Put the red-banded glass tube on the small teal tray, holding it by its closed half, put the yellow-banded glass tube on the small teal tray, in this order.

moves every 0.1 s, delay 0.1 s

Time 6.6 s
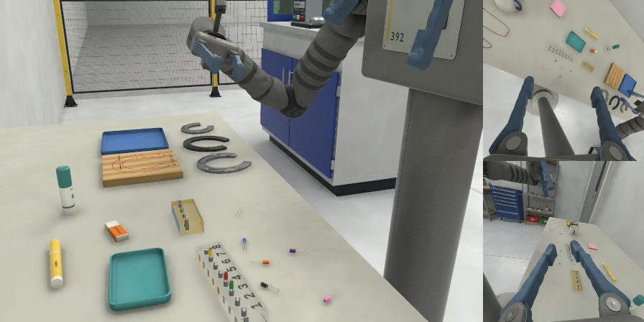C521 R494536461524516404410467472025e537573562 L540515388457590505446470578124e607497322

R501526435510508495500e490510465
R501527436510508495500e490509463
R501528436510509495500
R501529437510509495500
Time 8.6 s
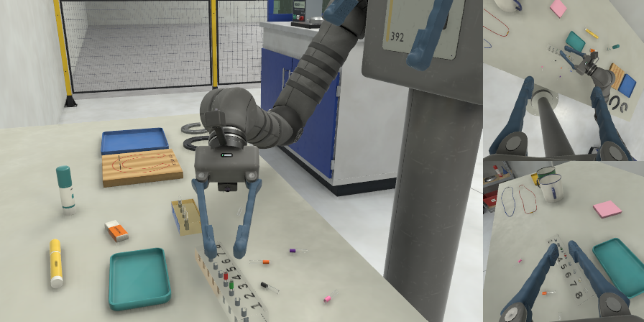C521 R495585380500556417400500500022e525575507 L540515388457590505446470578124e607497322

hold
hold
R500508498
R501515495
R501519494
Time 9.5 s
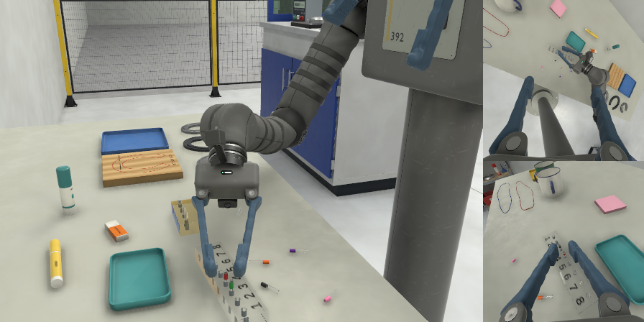C521 R495592378500556417400500500022e528576506 L540515387457590505446470578124e607497322

R500502499
hold
R500500500500500500484
hold
R500500500
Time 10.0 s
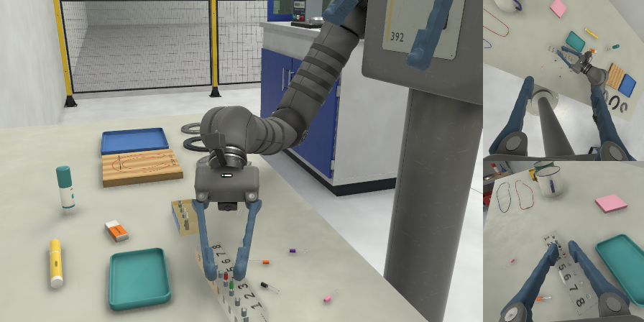C521 R495592377500556417400500500022e528577505 L540515388457590505446470578124e607497322

hold
hold
hold
hold
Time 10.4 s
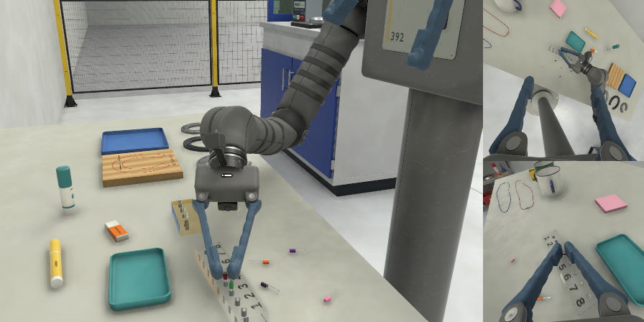C521 R495592377500556417400500500005e528577505 L540515388457590505446470578124e607497322

R500500500500500500497
hold
hold
R500494500
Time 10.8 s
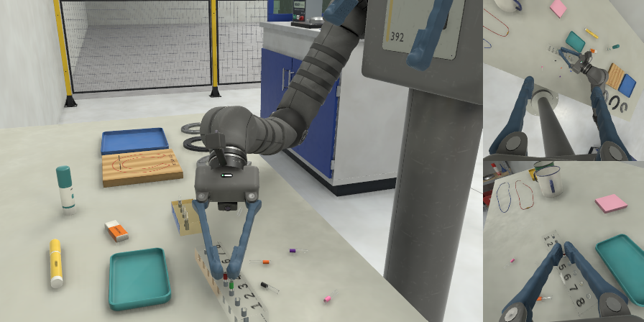C521 R495592377500556417400500500005e528577505 L540515388457590505446470578124e607497322

R500487500
R500478500
R499472501501500500500e483490499
R492471503506502499500e468479498
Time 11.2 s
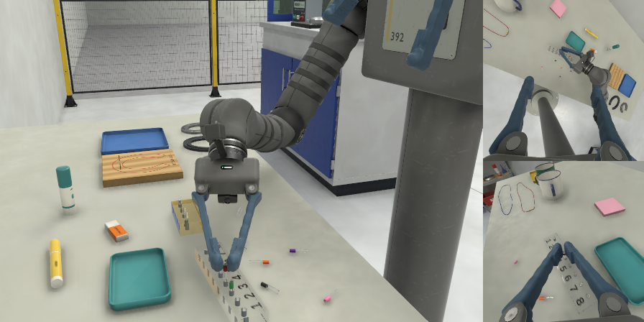C521 R495586377500556417400500500005e525575505 L540515388457590505446470578124e607497322

R484474507513504498500e452465496
R475481512518506497500e442453496
R469489515521507497500e440444495
R465496518522507497500e444440495
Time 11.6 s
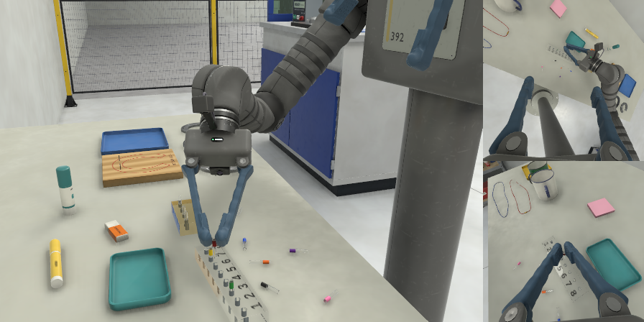C521 R489579380497569428400502506005e509562504 L540515388457590505446470578124e607497322

R464499518522507497500e450437492
R464502518522507496500e458437489
R464506518522507496500e466438485
R464509518522507497500
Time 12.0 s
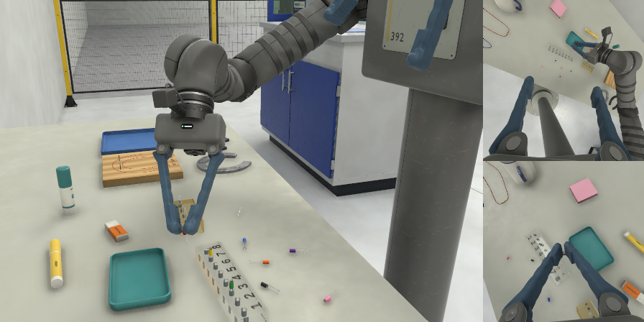C521 R477580386495585447401503514005e494542501 L540515388457590505446470578124e607497322

R465512518522507497500
R468516517522507497500
R471520515522507497500e499463463
R477524512520506497500e504469460
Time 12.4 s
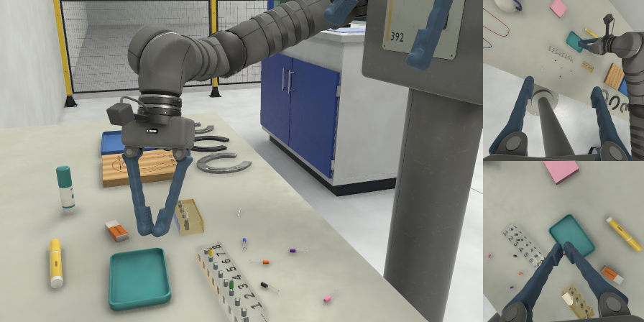C521 R467584391495594467402503522005e491531494 L540515388457590505446470578124e607497322

R483524509518506498500
R490518505512504499500
R496509502
hold
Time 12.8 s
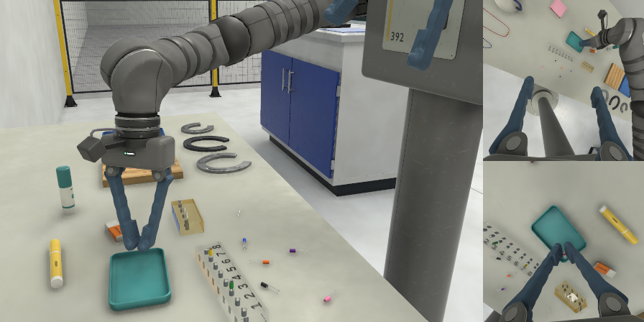C521 R462592394497599486404501528005e493523481 L540515387457590505446470578124e607497322

hold
R500500500
hold
R500504499
R499512498
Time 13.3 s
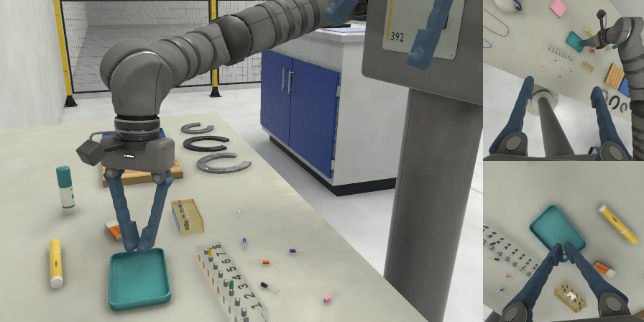C521 R462592394496599486404500528005e493523481 L540515388457590505446470578124e607497322

R499517496
R498518493
R498515493
R498512494
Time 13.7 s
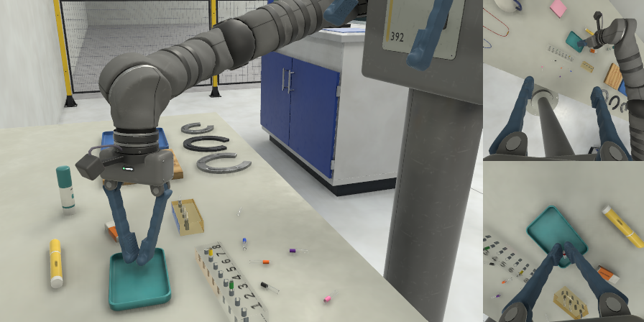C521 R461597392497599487404500528005e496524477 L540515388457590505446470578124e607497322

R499509496500500500509
hold
hold
hold
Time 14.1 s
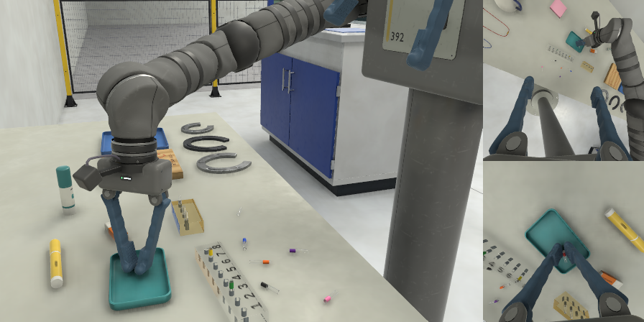C521 R461599391497599487404501528005e497525475 L540515388457590505446470578124e607497322

hold
hold
hold
hold
R502489500493499502500
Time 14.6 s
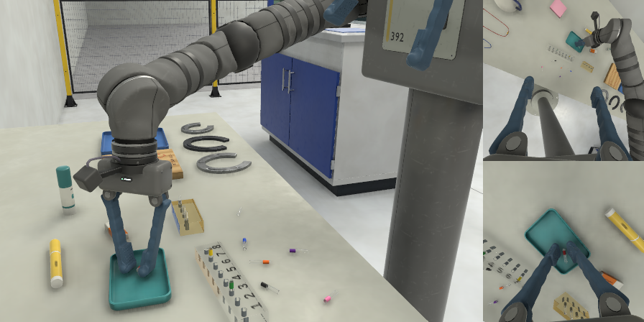C521 R461599391497599487404501528015e497525475 L540515388457590505446470578124e607497322

R505477500486498503507
R510469503481497505500
R516468504478497505500
R523471505477497504500e490529564
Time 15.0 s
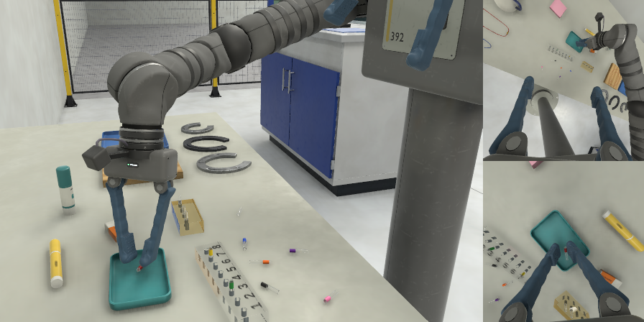C521 R463593391493596472403500526015e491529492 L540515388457590505446469578124e607497322

R527475507477496504500e498533561
R531480508477496504500
R533484508477496504500
R535489508476496504500
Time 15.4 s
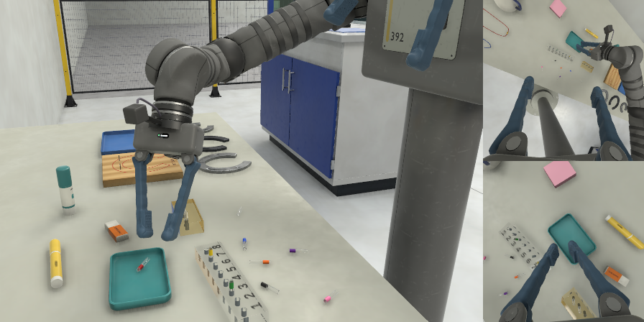C521 R470585393490587451402501522022e490537507 L540515388457590505446469578124e607497322

R536493507476496505500
R536499506477496505500
R534504505478497504500
R526508502483497503500
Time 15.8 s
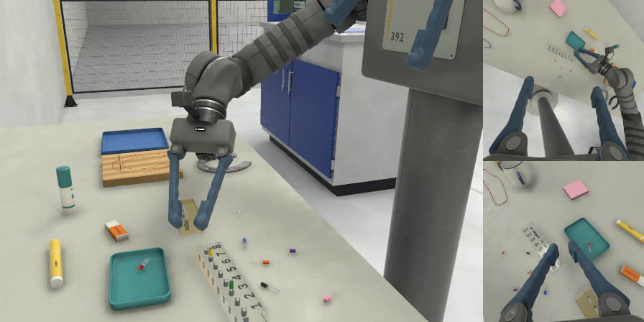C521 R483582396488568428401500517022e499554526 L540515388457590505446469578124e607497322

R517510500489498502500
R509508498494499501500
hold
hold
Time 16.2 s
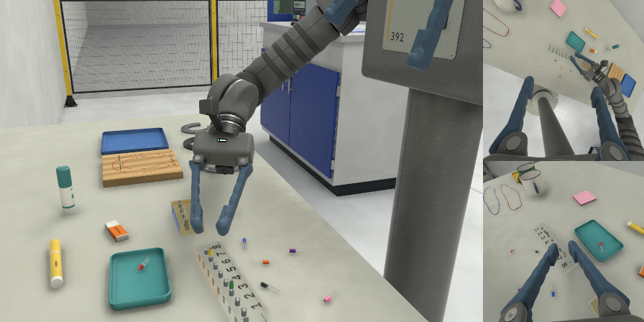C521 R489585396488558420401500515022e504560530 L540515387457590505446469578124e607497322

hold
hold
R499508497
R499514493
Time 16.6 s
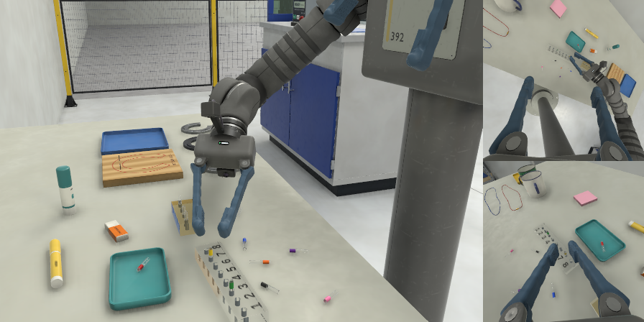C521 R489586395488557419401500515022e505560530 L540515388457590505446470578124e607497322

R499518492
R500516492
R499512495
R500508497
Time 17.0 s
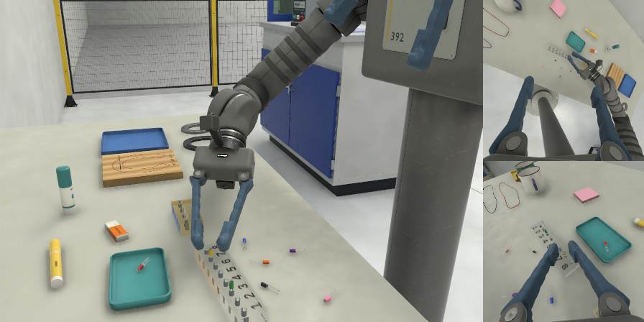C521 R489591393488558419401500515022e506562528 L540515388457590505446470578124e607497322

R500504498
hold
hold
R500500500500500500484
hold
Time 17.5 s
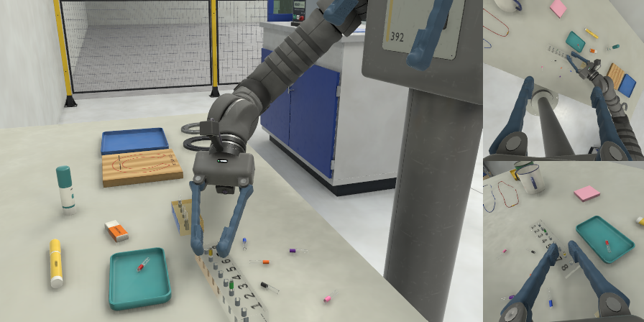C521 R489592392488558419401500515022e507563528 L540515388457590505446470578124e607497322

hold
hold
hold
hold
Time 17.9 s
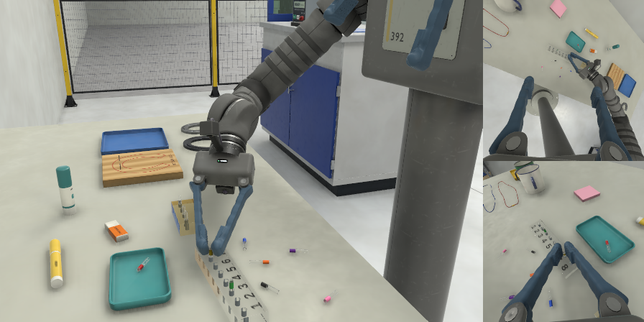C521 R489592392488558419401500515005e507563528 L540515388457590505446470578124e607497322

R500495500500500500497
R500488500
R500478500
R499471500501500500500
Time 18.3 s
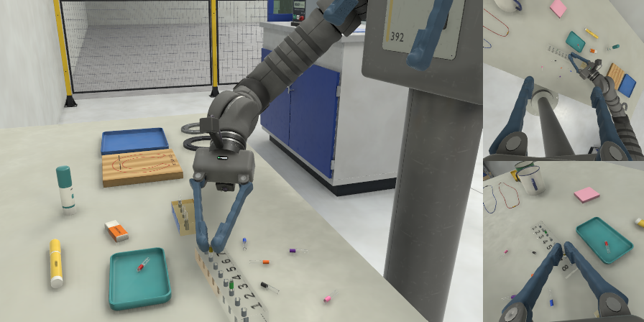C521 R489590392488558419401500515005e506562528 L540515388457590505446470578124e607497322

R493470498507501499500
R486474495514503497500
R477482493520504495500
R472490492522505494500
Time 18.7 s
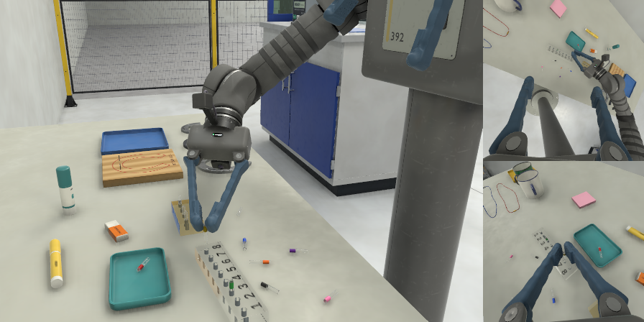C521 R485580391487567427402501518005e498553521 L540515387457590505446470578124e607497322

R468496492523505494500
R468502491523505494500
R468506491524505495500
R469511492524505495500
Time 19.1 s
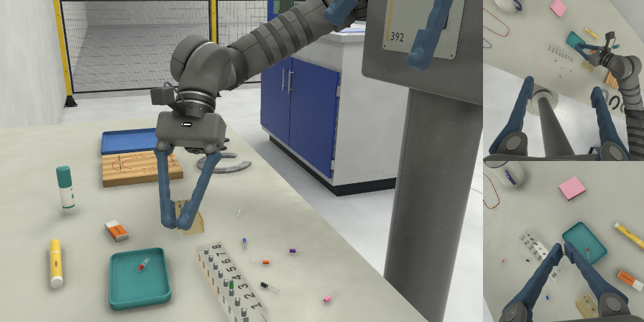C521 R475581388489584447403502524005e491538505 L540515388457590505446470578124e607497322

R471516493523505495500
R475521495523505495500
R481525496522505495500
R487525498520505496500
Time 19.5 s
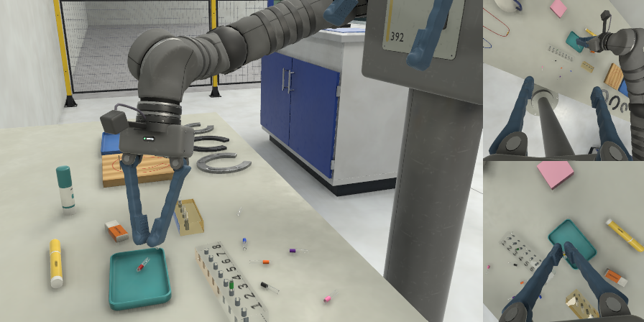C521 R466587386493596472404502529005e492526485 L540515388457590505446470578124e607497322

R493518499
R496509500507502499500
hold
R499501500
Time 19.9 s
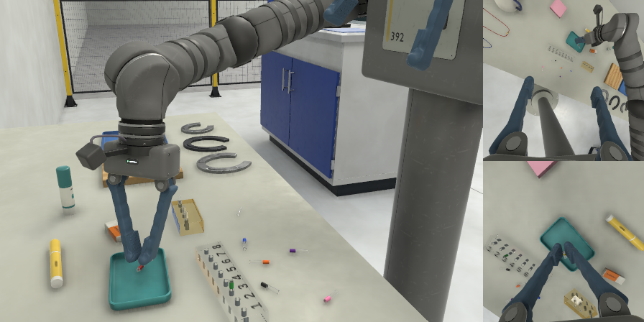C521 R464592386495599483405501532005e497522475 L540515388457590505446470578124e607497322

hold
hold
R499508499
R499515497
R499519494
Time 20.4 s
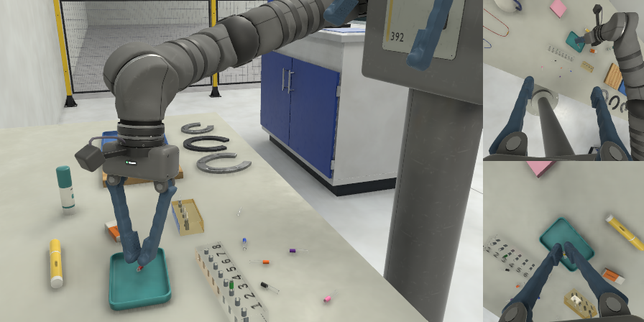C521 R464593386495599484405500532005e498523474 L540515388457590505446470578124e607497322

R498518493
R498514493
R498510495500500501509
R499507497
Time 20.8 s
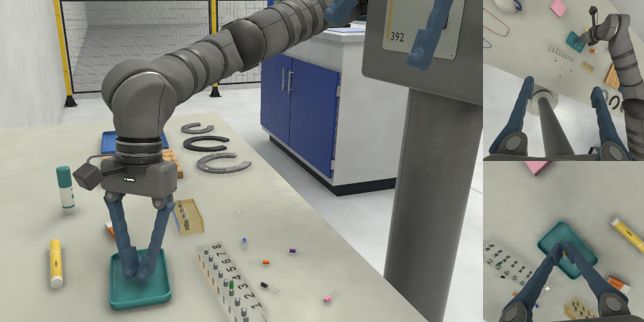C521 R463598383495599484405501532005e501524469 L540515388457590505446470578124e607497322

hold
hold
hold
R500500500
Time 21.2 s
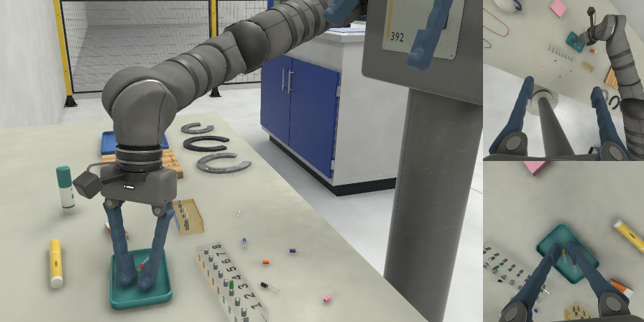C521 R463599383494598484405500532015e502525469 L540515388457590505446470578124e607497322

hold
hold
R500488501495500501500
R501476502490500503540
R501465506485500505540e471513556
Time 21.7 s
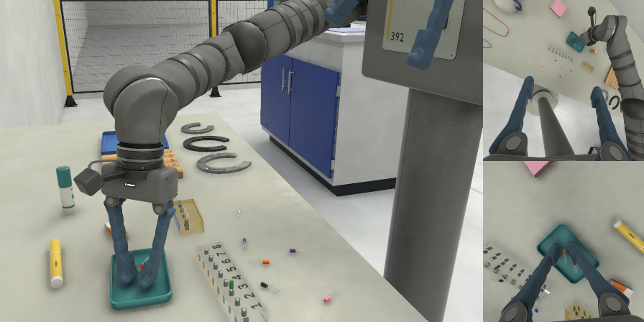C521 R463598383494598481405500532015e501525470 L540515387457590505446469578124e607497322

R503460509482500506540e471511563
R505459513481500506540e474508566
R506459517480500506540
R508461521480500506540
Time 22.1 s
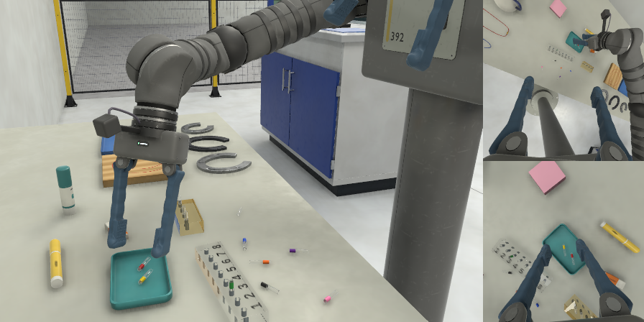C521 R464583387485590460405499532055e489529495 L540515388457590505446469578124e607497322

R509462523480500506540
R509464525481500506540
R509468524483499505530
R506478517488499503500
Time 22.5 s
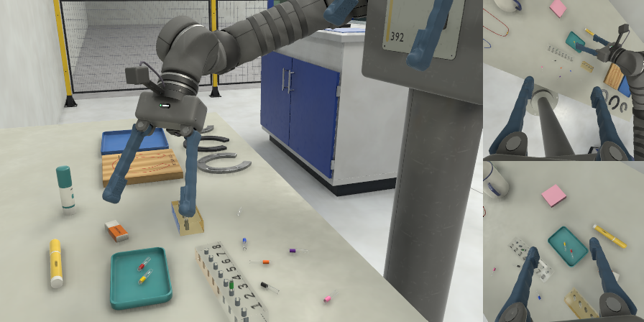C521 R467571395479578441406499533124e487533515 L540515388457590505446469578124e607497322

R503489509
hold
R501499501499500500500
R500500501
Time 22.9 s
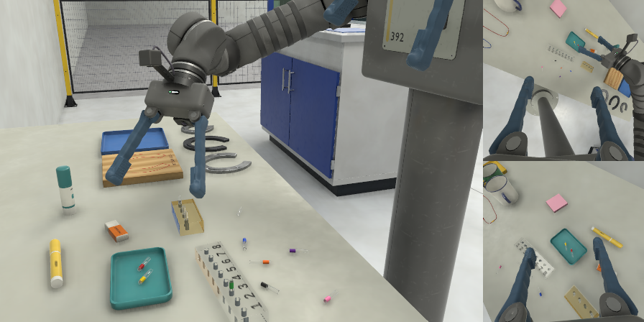C521 R468568397478574437405500532124e487535520 L540515387457590505446469578124e607497322

hold
hold
hold
hold
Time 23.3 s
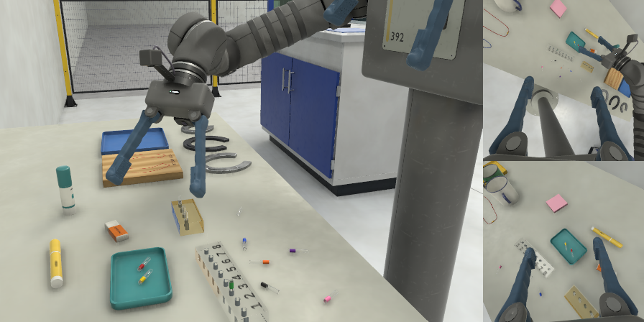C521 R468568397478574437405500532124e488535520 L540515388457590505446470578124e607497322

hold
hold
hold
hold
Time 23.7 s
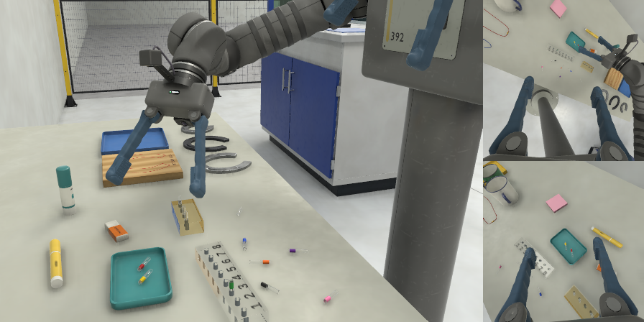C521 R468568397478574437405500532124e488535520 L540515388457590505446470578124e607497322

done
